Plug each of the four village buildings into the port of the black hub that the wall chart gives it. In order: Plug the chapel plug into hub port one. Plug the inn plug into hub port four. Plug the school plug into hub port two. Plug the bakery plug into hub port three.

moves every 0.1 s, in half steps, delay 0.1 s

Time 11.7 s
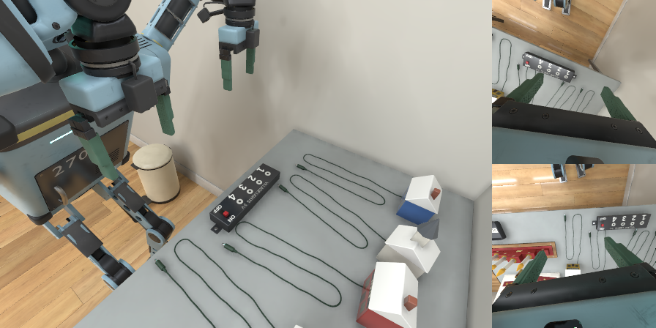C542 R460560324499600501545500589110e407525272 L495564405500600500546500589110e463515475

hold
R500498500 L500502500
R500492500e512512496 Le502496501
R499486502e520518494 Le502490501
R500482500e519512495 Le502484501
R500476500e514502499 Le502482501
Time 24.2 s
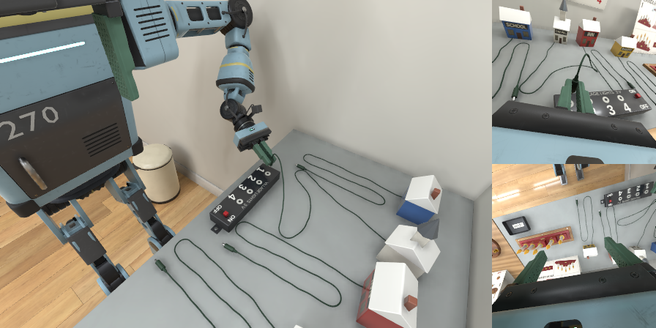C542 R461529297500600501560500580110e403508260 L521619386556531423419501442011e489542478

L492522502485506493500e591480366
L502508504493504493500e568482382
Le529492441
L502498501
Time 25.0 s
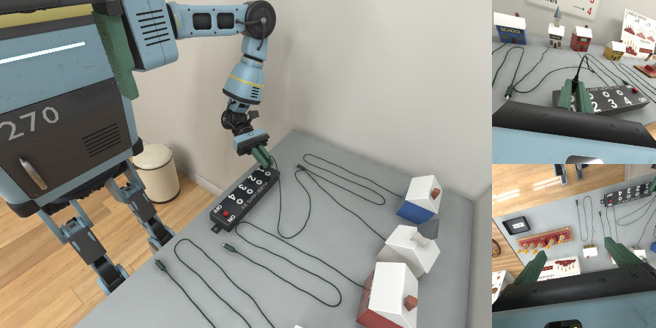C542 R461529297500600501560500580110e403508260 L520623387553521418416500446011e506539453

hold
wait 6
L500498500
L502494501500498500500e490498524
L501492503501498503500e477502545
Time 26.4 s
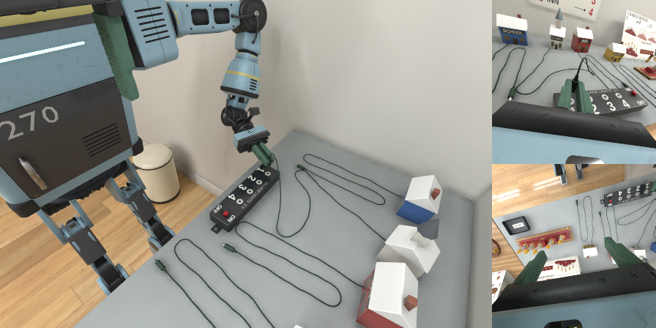C542 R461529296500600501560499580110e403508260 L520620387554522419417500445011e500539465

L498476496e447516564
L498476496499502497500e450516554
L498480499499502497500e455518543
L498484499e463516534
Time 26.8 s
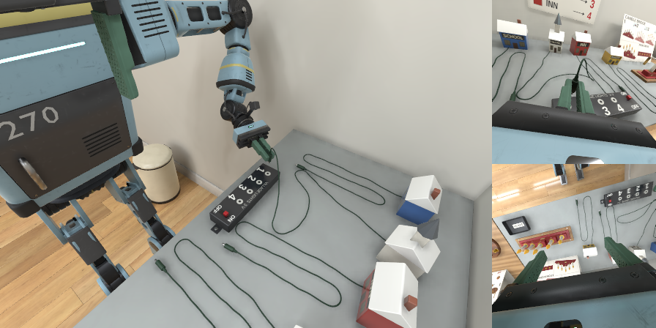C542 R461529297500600501560499580110e403508260 L520614387553522418416500445011e489542479

L499488497498502499500e475512522
L501494498e489506510
hold
hold
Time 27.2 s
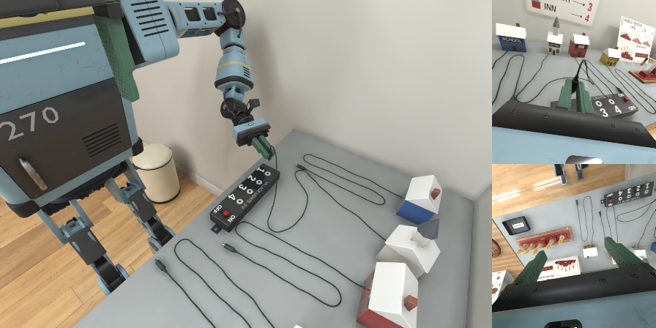C542 R461529296500600501560499580110e403509260 L520612387553521418416500446011e483544484

hold
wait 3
L499500502
L501500503500498500500
L502500504
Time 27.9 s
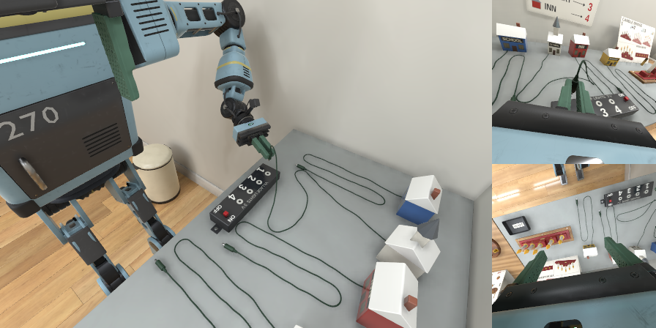C542 R461529296500600501560499580110e403508260 L520612387553521418416500446011e483544484

L501502503
L502502504
L502504504501498498500
L501502505
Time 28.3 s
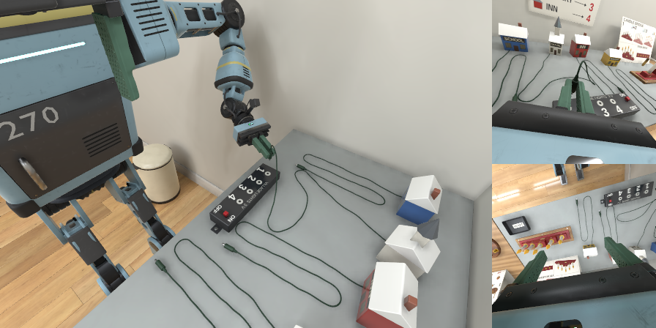C542 R461529296500600501560499580110e403508260 L521613388554521418416500445011e482545484

L501504505500498500500
L501504505
L501504505500498500500e494504506
L501504505e490506508
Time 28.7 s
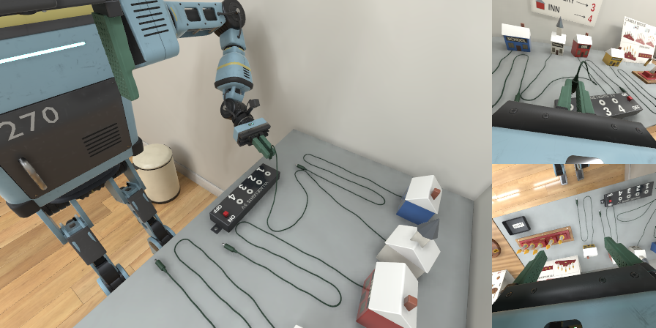C542 R461529296500600501560499580110e403508260 L521614389555521419417501444011e483544484

L501504505499498502500e495504504
L501504505e497502501
L501506505500498500500e497504501
L501506503500496500500e497506501
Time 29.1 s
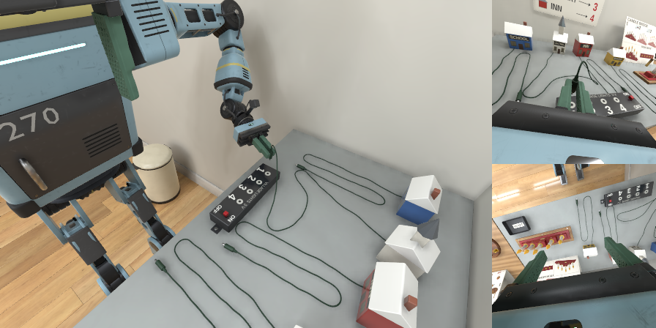C542 R461529296500600501560499580110e403509260 L521615390556521420418500443011e482545485

L501506503e454540526
L499506502e496508500
L497506501497500501500e508500491
L499512502e499506497
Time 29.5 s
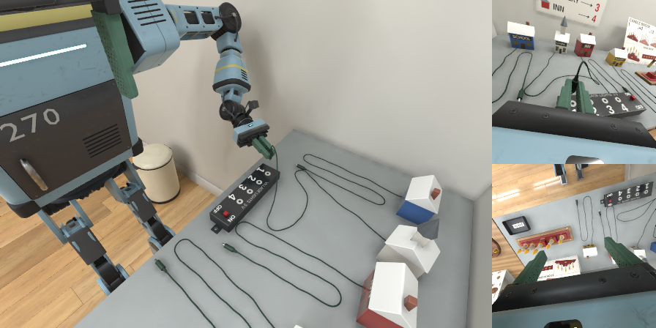C542 R461529297500600501560500580110e403509259 L521616391557521421419500442011e480548486

L498508499499498502500e498506499
L497508501e503502495
L498506499499500502500e506502494
L499508497e502506497
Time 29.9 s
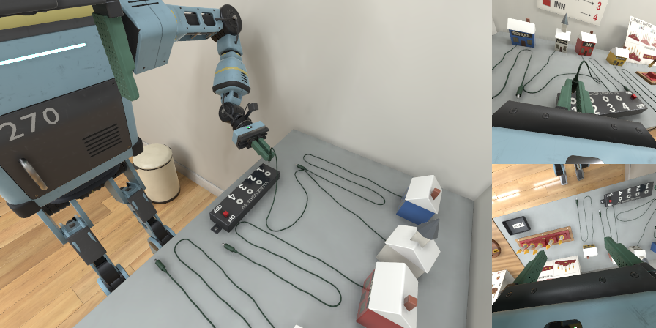C542 R461529296500600501560499580110e403509260 L521617391558521421420499441011e480549486

L498510496e503508495
L499504495498500499500e504504493
L496506495e509504489
L497508493499502502500e516498486
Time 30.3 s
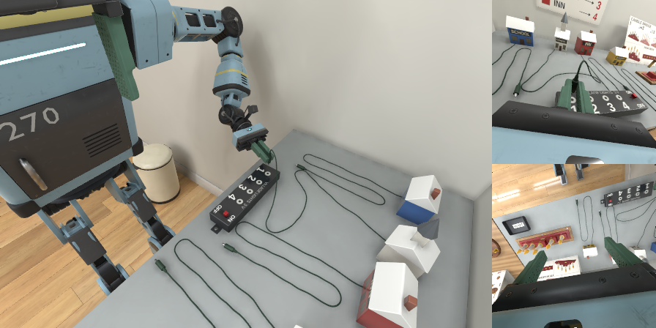C542 R461529297500600501560500580110e403509260 L521619390558520421420498441011e481550485

L496512495
L499506495500502500500
L497506493500502500500e506504494
L496506495500502500500e510500492
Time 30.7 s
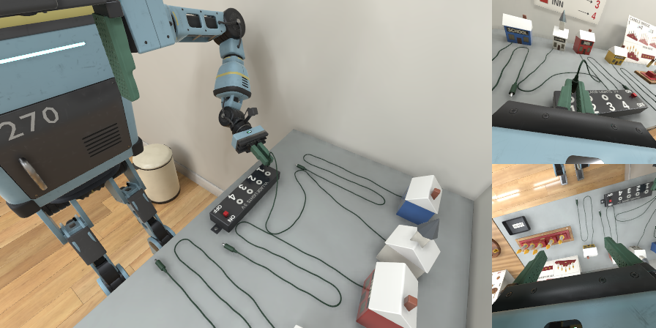C542 R461529296500600501560499580110e403508260 L520621389557520420419497442011e483551483

L499504495500502500500e509498494
L499504495500502500500e506502494
L499504495500502500500e506502494
L500502496501502498500e505500496
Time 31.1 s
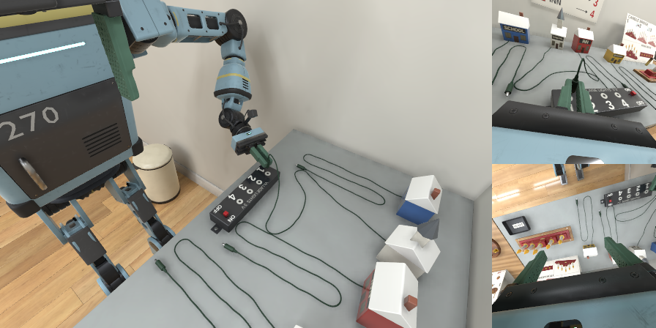C542 R461529296500600501560499580110e403508260 L519622388556520419418497443011e485551481

L499502497503502499500e506498494
L499504497503502499500e509494494
L502502497
L501502498500502500500
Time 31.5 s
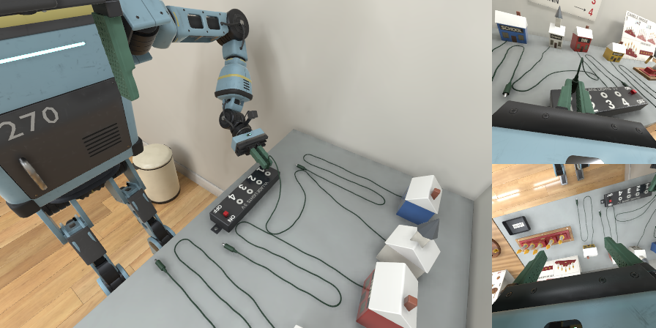C542 R461529296500600501560500580110e403508260 L520622387555521419417499444011e486551480

L500504500500502500500
L501500498501502498500e506498494
L501500498e509494494
L501500498501502498500
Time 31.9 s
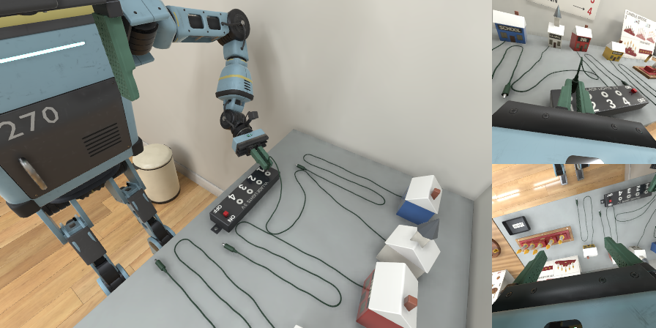C542 R461529296500600501560500580110e403508260 L520623387554521418416500445011e487551479

hold
hold
L502500501
hold
hold
